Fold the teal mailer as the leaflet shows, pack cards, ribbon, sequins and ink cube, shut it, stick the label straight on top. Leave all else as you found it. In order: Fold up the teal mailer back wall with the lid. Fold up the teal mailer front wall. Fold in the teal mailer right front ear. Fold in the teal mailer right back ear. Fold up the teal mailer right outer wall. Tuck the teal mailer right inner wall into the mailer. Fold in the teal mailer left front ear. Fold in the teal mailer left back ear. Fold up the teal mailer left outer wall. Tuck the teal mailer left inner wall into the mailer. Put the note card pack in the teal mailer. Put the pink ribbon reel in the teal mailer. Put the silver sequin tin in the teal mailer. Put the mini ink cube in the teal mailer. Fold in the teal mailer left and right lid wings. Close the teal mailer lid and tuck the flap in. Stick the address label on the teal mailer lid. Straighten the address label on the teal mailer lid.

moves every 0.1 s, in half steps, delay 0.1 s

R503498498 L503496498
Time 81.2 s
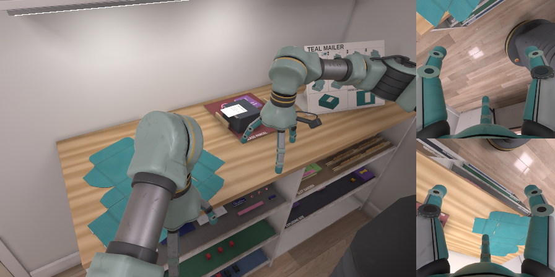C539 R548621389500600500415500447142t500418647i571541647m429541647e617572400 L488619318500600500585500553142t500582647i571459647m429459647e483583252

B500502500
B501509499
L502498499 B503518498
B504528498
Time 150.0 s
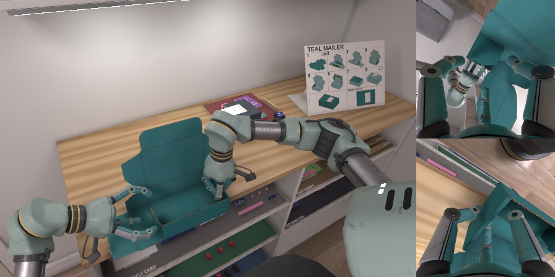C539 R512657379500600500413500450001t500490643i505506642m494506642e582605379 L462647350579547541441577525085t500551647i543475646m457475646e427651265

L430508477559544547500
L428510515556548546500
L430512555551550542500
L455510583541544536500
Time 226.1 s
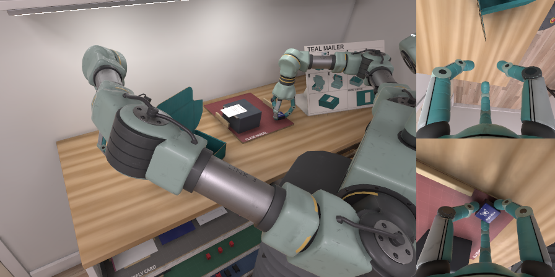C539 R582658491500600500545500411035t500479647i524513648m475513648e650594472 L446622387503600498596497472048t500532646i528484647m473484647e478565325

Rt500504497i487494493m512494494
Rt500509495i482491491m518491492
hold
Ri483493493m517493493
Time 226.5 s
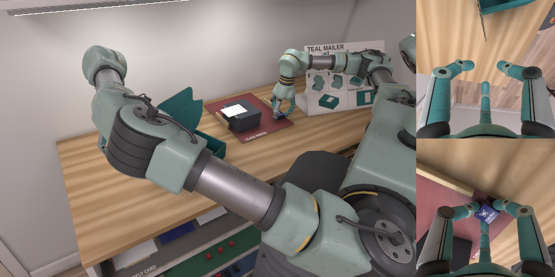C539 R581658491500600500545500411033t500479645i523511646m476512646e650594472 L446622387503600498596497472048t500532646i528484647m473484647e478565325

Rt500507497
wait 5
R501494497
R501480497
R501460497
R501432497
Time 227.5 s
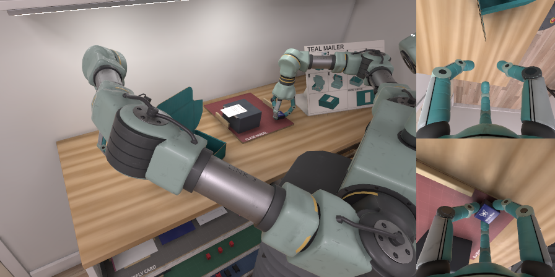C539 R581658491500600500545500411032t500479645i523511646m476512646e650594472 L446622387503600498596497472048t500532646i528484647m473484647e478565325

R499410498
R499400498
R500406496i482494493
R500432496
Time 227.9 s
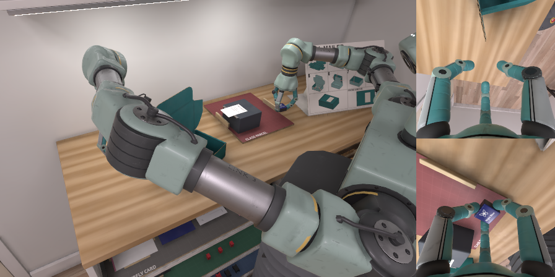C539 R581646491499600500545500411032t500479645i523511646m476512646e650590472 L446622387503600498596497472048t500532646i528484647m473484647e478565325

hold
R501484497
hold
hold
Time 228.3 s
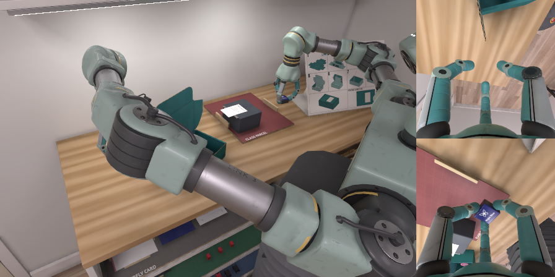C539 R581638491499600500545500411032t500479645i523511646m476512646e649588472 L446622387503600498596497472048t500532646i528484647m473484647e478565325

hold
R489472488502498499500
R474454474502496499500m518494493
R441454444500490500500
R412472417500484500500
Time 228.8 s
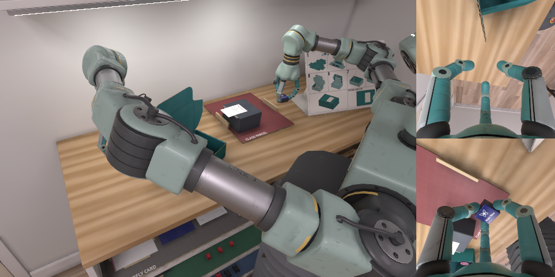C539 R581637491500600500545500411032t500479645i523511646m476512646e648587472 L446622387503600498596497472048t500532646i528484647m473484647e478565325

R388492395500480500500
R375504384500480500500
R372508379500480500500
R371508377500480500500e359492502
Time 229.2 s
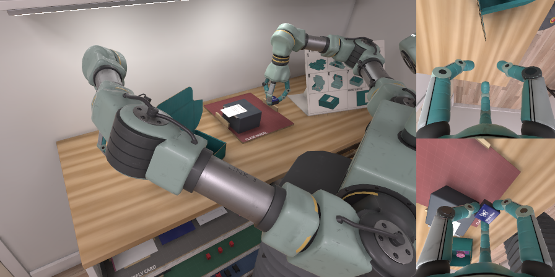C539 R567633479500600500553500415032t500479645i523511646m476512646e635585475 L446622387503600498596497472048t500532646i528484647m473484647e478565325

R371508377500478500500e349498493
R371508377498478501500e346498483
R372506379498478501500t500506497i482495492
R372508379498478501500
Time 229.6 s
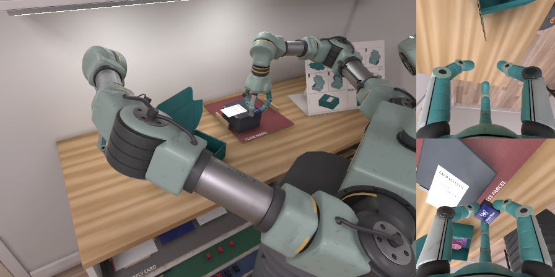C539 R544635458501600501563500422032t500479645i523511646m476512646e612584474 L446622387503600498596497472048t500532646i528484647m473484647e478565325

R372508379500478500500
R371508377501478502500
R370508378501478502500
R372508379499478503500
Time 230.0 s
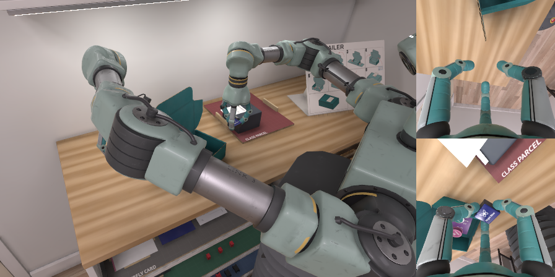C539 R527636441501600500571500429032t500479645i523511646m476512646e588584468 L446622387503600498596497472048t500532646i528484647m473484647e478565325

R374512383498480501500
R383522389498480501500
R407550417
R441578448501490502500
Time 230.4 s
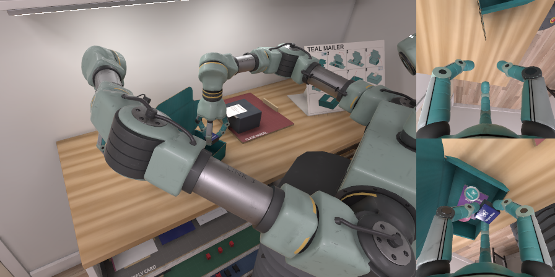C539 R504638421501600500579499439032t500479645i523511646m476512646e565584454 L446622386503600498596497472048t500532646i528484647m473484647e478565325

R471590477
R490582494
R497562499
R501546502
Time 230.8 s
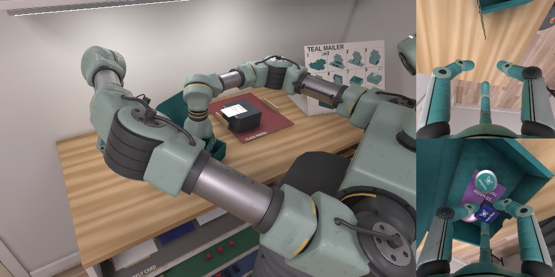C539 R496649414501600500582499442032t500479645i523511646m476512646e558592447 L446622386503600498596497472048t500532646i528484647m473484647e478565325

R503526501
hold
Rt500506498i481496492m518494492
hold
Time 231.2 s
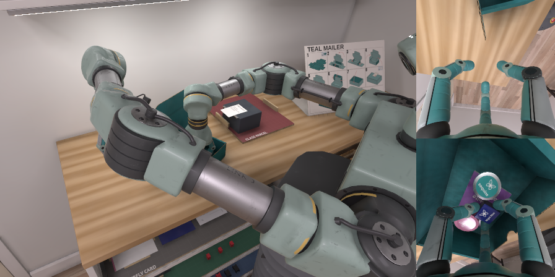C539 R496657414500600500582500442032t500479645i523511646m476512646e558596447 L446622386503600498596497472048t500532646i528484647m473484647e478565325

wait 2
Rm519494492
R504498500
R505498502t500505498
hold
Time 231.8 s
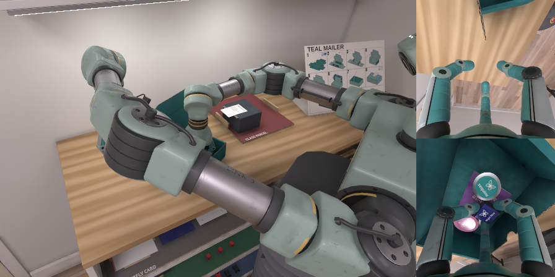C539 R496657414500600500582500442032t500479645i522511646m476512646e558596447 L446622386503600498596497472048t500532646i528484647m473484647e478565325

hold
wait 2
Rt500503499i490498497m510497497
Rt500501500i499500500m501500500
Rt500498500i501501500m499501500
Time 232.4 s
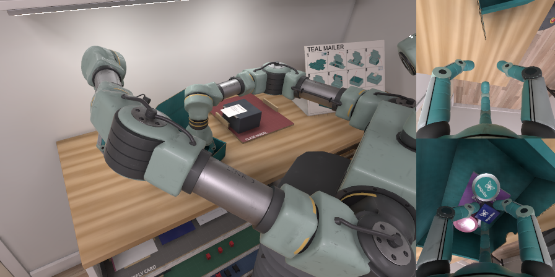C539 R496657414500600500582500442033t500479645i523511646m476512646e558596448 L446622386503600498596497472048t500532646i528484647m473484647e478565325

Rt500497500i502501500m498501500
Rt500496500i503502500m497502500
Rt500491501i506504500m494504500
Rt500491501i505504500m495504500
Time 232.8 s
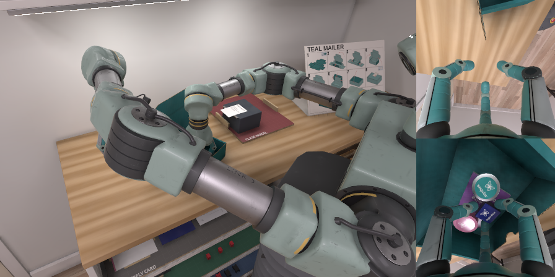C539 R496657414500600500582500442041t500475645i526513647m472514646e558596448 L446622386503600498596497472048t500532646i528484647m473484647e478565325

Rt500492501m499502500
Ri501502500
Rm501500500
hold
Rt500499500
hold
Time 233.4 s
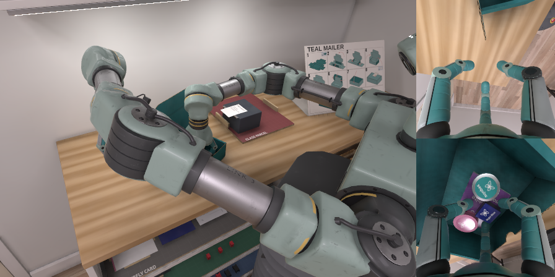C539 R496657414500600500582500442053t500466646i530517647m470517646e558596448 L446622386503600498596497472048t500532646i528484647m473484647e478565325

hold
R503474498 L509498511t500498499i497502499m503502499
R503448498e499476498 L513498523t500494499i493504498m507505498
R507414501e503454501 L515498523t500499500i498501500m502502500
R514394508500498500500 Li502499501m498499501
R539394540500494500500 Lt500503501
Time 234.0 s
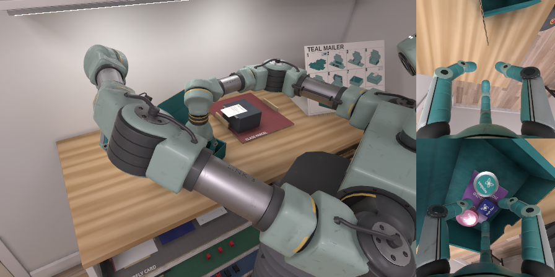C539 R496652414500600500582500442053t500465646i530517647m470517646e558593448 L447622389503600498596497472039t500528646i523486645m477487646e479565327

R565406578500488500500
R588428616500484500500
R601442634500478500500
R603450642500468500500
